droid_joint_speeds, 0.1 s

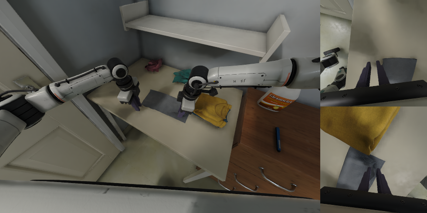R joints 96 27 -112 98 -93 63 -10, 482 -88 836, 12 8 -99, -98 15 -11, 19. L joints 66 35 -71 92 71 -86 134, 514 147 836, 9 -12 -99, 98 -15 11, 20. Torso joints 349. Base. Head 3 52. Camera 146 4 1311, 62 3 -78, 5 -100 0

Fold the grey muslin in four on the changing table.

[0.11, 0.10, 0.10, 0.10, 0.16, 0.11, -0.11, 0.82, 0.00, 0.00, 0.00, 0.00, 0.00, 0.00, 0.00, 0.85, 0.000, 0.000, 0.000, 0.00, 0.00, 0.00]
